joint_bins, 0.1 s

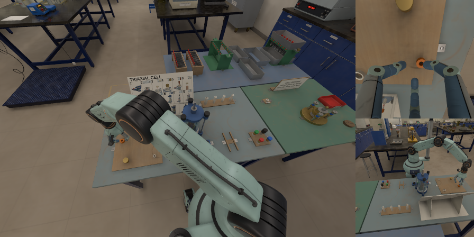R joints -49 56 66 -5 55 -9, 408 482 57, -1 -1 -100, 49 87 -1, 42, tips 0 -29 147, 25 15 147, -25 15 146. Torso joints 304. Base. Camera 41 199 718, 56 -9 -82, -16 -99 0

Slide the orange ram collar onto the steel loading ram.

127 133 123 128 129 129 76 128 128 128 128 128 128 128 128 128 128 128 128 128
